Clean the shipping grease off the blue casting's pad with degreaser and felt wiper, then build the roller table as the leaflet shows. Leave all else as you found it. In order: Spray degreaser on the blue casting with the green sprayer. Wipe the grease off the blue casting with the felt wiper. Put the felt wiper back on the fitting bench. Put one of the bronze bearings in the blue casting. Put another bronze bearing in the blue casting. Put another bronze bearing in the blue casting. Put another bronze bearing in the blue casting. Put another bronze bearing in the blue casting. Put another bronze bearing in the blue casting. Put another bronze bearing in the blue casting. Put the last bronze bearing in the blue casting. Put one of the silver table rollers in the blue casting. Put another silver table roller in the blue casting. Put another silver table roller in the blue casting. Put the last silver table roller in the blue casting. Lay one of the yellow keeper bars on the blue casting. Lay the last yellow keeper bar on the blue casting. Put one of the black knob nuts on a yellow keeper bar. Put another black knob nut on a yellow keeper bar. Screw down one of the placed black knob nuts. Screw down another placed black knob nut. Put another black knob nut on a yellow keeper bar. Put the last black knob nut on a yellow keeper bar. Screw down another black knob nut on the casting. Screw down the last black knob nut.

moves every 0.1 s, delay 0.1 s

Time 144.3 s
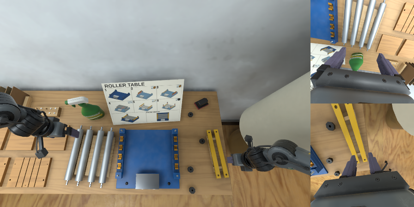C569 R600704255500600500600500500037e646583223 L405668280500600500400500500094e360584227 E500569

R500510500e501512498 L500510500e500513500
hold
hold
hold
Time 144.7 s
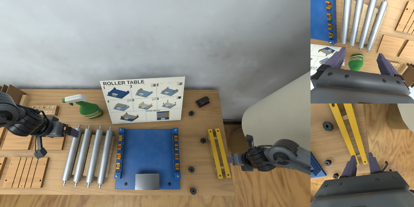C569 R596702253500600500600500501037e642581221 L401665277500600500400500499094e356582223 E500569

R500501499
L500500500500500500460
L502503499500500500460
L506509496500500500460
L511519492500501500500e501504503
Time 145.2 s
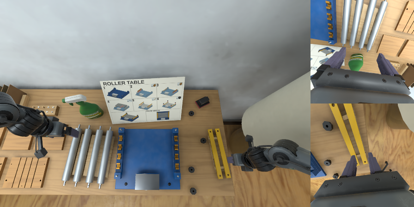C569 R601706252500600500600500500037e647586220 L406670278500600500400500500094e360587225 E500569

L517528489500502500500
L521533486500502500473
L523537484
L523539484500502500500
